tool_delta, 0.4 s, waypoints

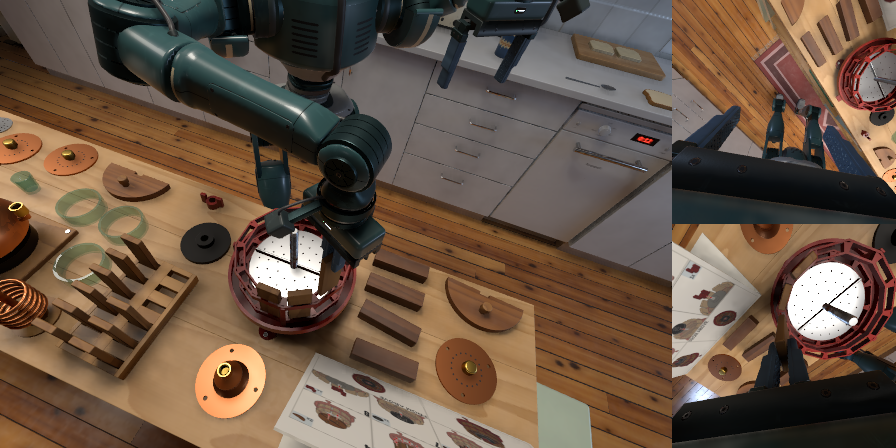R 42 416 244, 0 100 -1, -64 1 77, 11. L 263 248 516, 0 100 0, -94 0 -33, 110. Base. Camera 653, 9 80 60, 99 -11 0

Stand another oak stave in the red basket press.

R500500529499500500489 L500500500
